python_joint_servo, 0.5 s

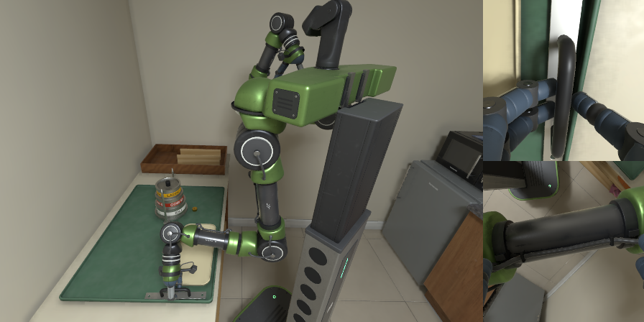R joints -5 80 126 -4 115 2, 275 -197 1513, 0 0 -100, 100 0 0, 126, tips 0 -75 146, 12 74 147, -12 74 147. L joints 41 -17 116 -41 -100 -91, 231 448 862, -1 0 -100, -73 68 1, 10, tips 0 15 146, 12 -12 147, -12 -12 147. Torso joints 699. Base. Camera -289 667 1697, 61 -63 -48, -71 -70 3
right.servo_j([-0.090, 1.390, 2.191, -0.064, 2.004, 0.043])
right.gripper.move(0.126)
right.move_thumb(0.000, -0.075, 0.146)
right.move_index(0.012, 0.074, 0.147)
right.move_middle(-0.012, 0.074, 0.147)
left.servo_j([0.721, -0.298, 2.017, -0.715, -1.751, -1.592])
left.gripper.move(0.010)
left.move_thumb(0.000, 0.015, 0.146)
left.move_index(0.012, -0.012, 0.147)
left.move_middle(-0.012, -0.012, 0.147)
torso.move(0.699)
base.move(0.000, 0.000, 0.000)

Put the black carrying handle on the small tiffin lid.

left.gripper.move(0.000)
left.move_thumb(0.000, 0.004, 0.144)
left.move_index(0.012, -0.003, 0.145)
left.move_middle(-0.012, -0.002, 0.145)
